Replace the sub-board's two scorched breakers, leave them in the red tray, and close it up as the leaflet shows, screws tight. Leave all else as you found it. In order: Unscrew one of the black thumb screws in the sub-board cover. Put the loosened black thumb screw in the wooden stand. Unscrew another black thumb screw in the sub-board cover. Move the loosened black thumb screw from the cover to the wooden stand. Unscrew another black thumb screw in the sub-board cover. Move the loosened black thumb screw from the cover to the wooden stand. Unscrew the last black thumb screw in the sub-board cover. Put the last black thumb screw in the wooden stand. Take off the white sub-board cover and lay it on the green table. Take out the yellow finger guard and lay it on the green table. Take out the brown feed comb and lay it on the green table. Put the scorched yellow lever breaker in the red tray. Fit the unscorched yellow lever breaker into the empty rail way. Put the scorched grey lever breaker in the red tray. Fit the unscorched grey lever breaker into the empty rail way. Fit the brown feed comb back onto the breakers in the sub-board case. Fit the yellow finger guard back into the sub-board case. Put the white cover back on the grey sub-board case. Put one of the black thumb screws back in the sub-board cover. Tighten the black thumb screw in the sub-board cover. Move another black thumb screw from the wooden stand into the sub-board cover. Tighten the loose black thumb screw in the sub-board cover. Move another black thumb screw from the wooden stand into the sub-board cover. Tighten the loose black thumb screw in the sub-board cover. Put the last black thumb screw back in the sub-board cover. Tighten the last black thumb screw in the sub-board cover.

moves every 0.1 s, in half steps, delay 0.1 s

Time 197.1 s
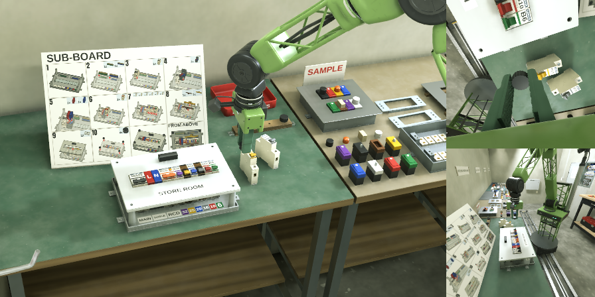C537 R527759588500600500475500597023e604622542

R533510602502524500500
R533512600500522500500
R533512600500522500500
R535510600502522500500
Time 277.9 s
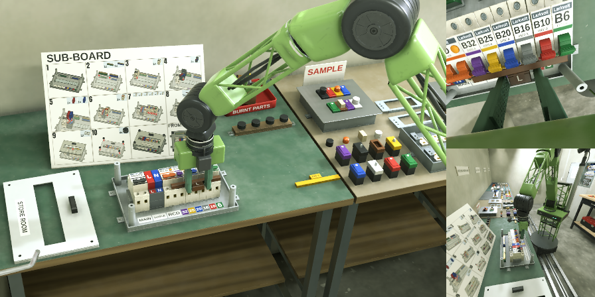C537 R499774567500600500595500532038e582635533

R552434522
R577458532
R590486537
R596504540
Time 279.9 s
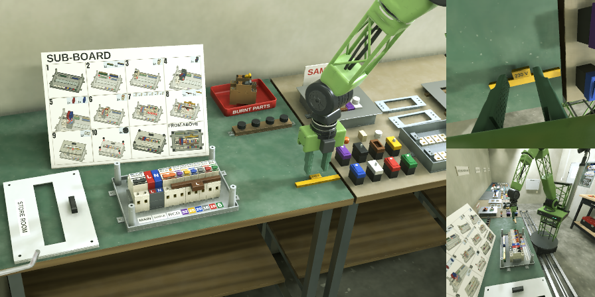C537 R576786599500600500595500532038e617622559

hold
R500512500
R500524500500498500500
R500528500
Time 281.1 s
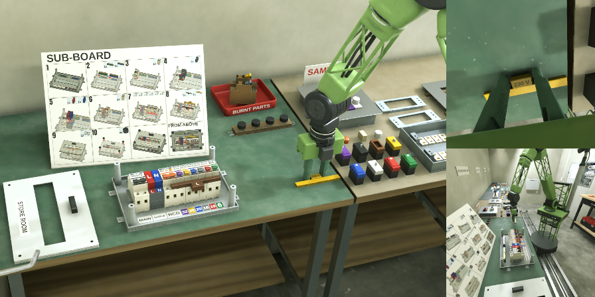C537 R576791599500600500594500533032e614625562

R500500500500500500488
hold
hold
hold
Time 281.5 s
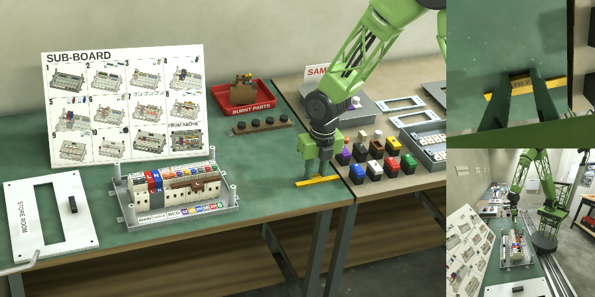C537 R576791599500600500594500533029e614625562

hold
hold
R498472500
R494442499
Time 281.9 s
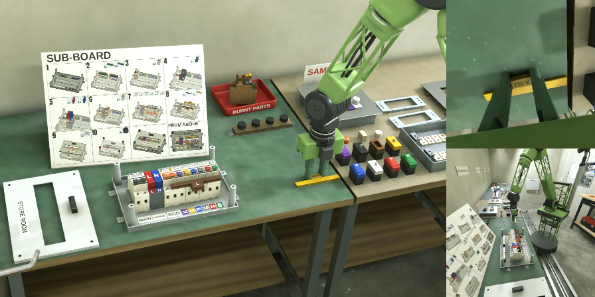C537 R575789599500600500594500533029e615624560

R480420498
R461418499
R442428495
R424444493
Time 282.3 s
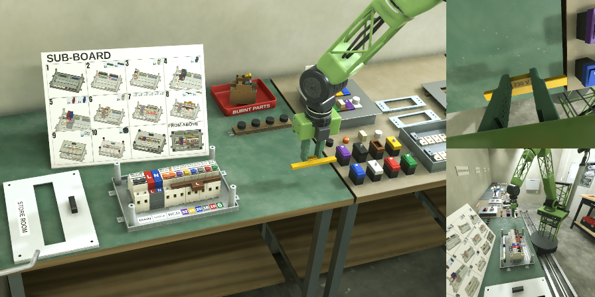C537 R569774598500600500594500533029e620618553

R408466492
R401478492
R399488492
R399490492
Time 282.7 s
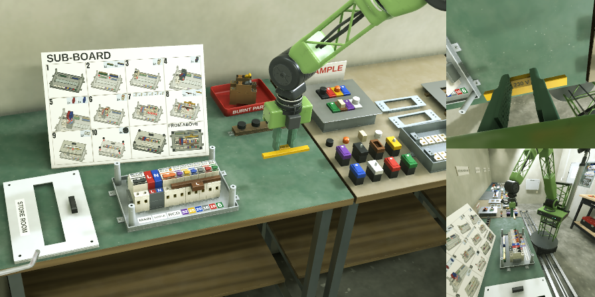C537 R546766596500600500594500533029e611620547

R399488492
R399490492
R399490492
R401490492
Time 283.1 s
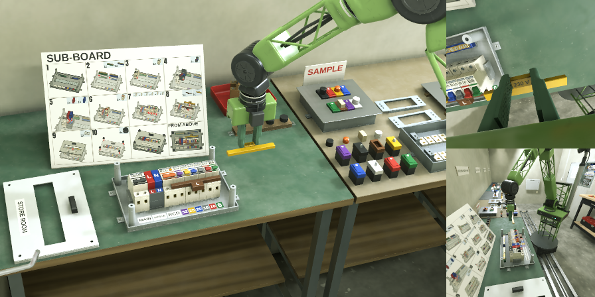C537 R524763594500600500594500533029e599627546

R401488492
R399490492
R400498490
R406510491
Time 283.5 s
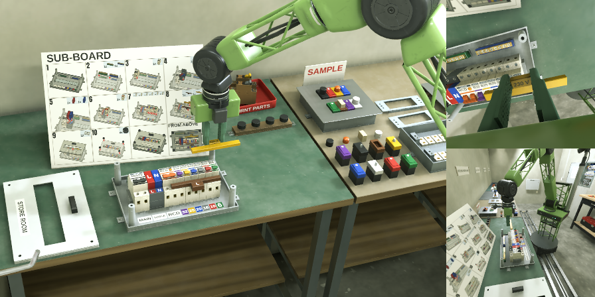C537 R502762592500600500594500533029e587635546

R428538494
R455564498
R478560499
R494540499
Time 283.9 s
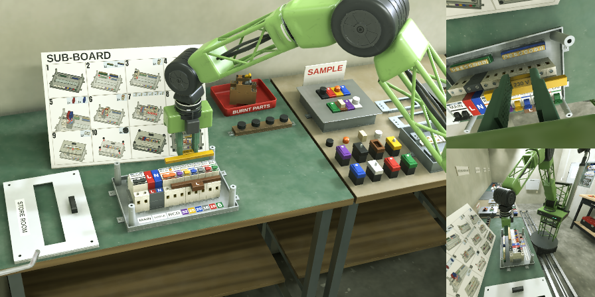C537 R490772591500600500594500533029e576645547

R502518500
R502506500
hold
hold
hold
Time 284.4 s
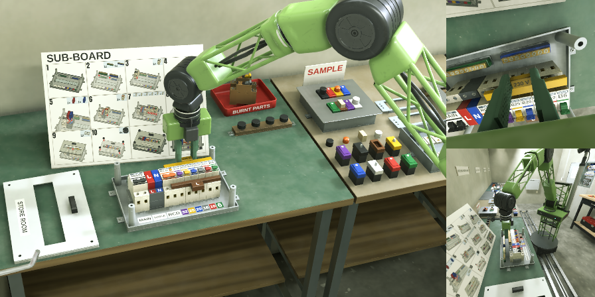C537 R490775591500600500594500533029e575646548

R500504500
R500508500
R500510500
R500508500
R500504500
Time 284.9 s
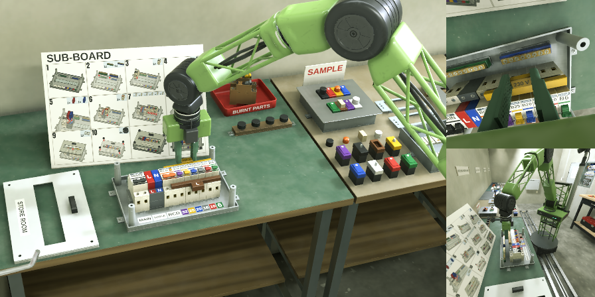C537 R490776591500600500594500533029e575647548

R500500500
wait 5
R500502500
R500508500
R500514500
R500520500
R500526500
R500528500
hold
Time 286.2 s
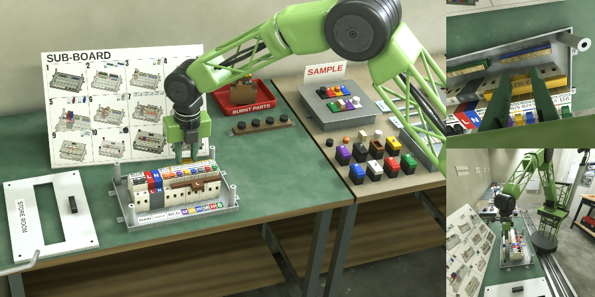C537 R490777591500600499594500533029e574647548

hold
R500514500
R500506500
R500504500
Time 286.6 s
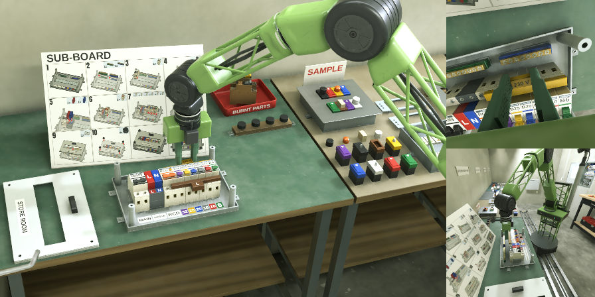C537 R490777591499600500594500533029e575647548

hold
hold
R500500500500500500500
hold
hold
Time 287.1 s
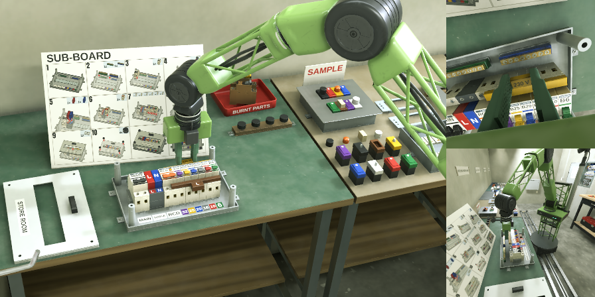C537 R490777591499600501594500533029e575647548

hold
R500500500498500500510
R500500500498500500509
hold
R500502500500500500500
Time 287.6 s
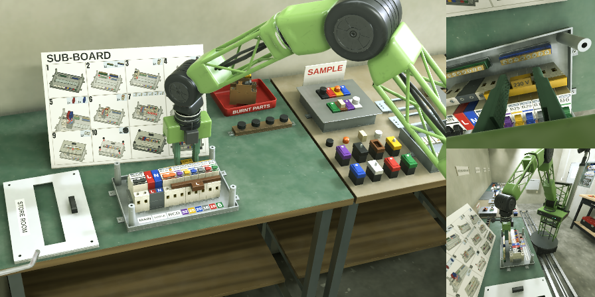C537 R490777591500600500594500533038e575647548

hold
R500500500
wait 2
R500478500
R496452499
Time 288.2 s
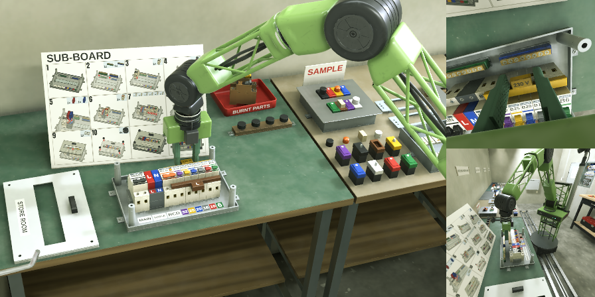C537 R490777591500600500594500533038e576646548

R480434489500502500500
R461434481500502498497
R437454469
R420480462
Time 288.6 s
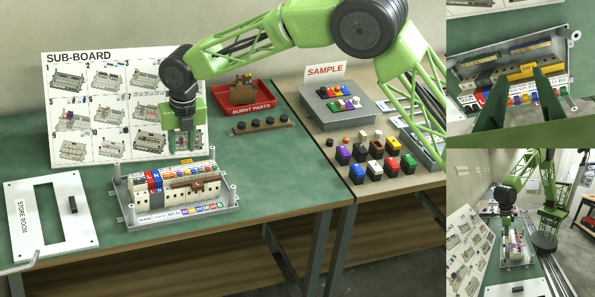C537 R484763588500600501595500532035e575645543

R411502459
R411506459
R411506457
R411506457
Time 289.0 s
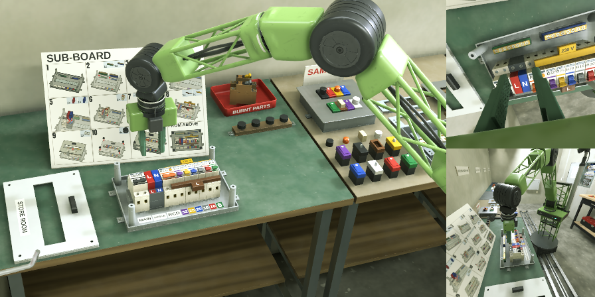C537 R465762579501600501595499532035e562656539

R411506457500500502497
R411506457
R411506459
R411508459
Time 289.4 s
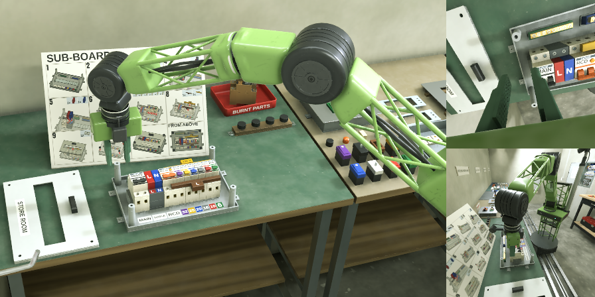C537 R448763570500600500595500532032e553666535

R415520460
R420536462
R439560470
R459576481
